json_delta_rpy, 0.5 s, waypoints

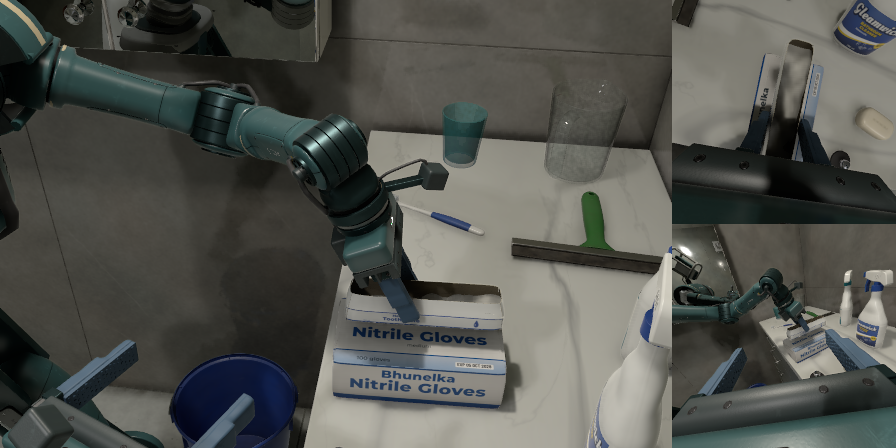R 384 -214 234, 47 88 -7, 88 -47 3, 110. L 582 31 117, 43 -1 -90, -6 -100 -2, 41. Camera 526 -598 677, -4 81 -59, 100 5 0

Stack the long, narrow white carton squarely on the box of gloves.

{"right": {"position": {"x": -0.2, "y": 0.1, "z": 0.1}}, "left": {"position": {"x": -1.6, "y": -3.1, "z": -20.3}, "rotation": {"roll": -0.5, "pitch": 0.0, "yaw": 0.5}, "grip": 0.35}}
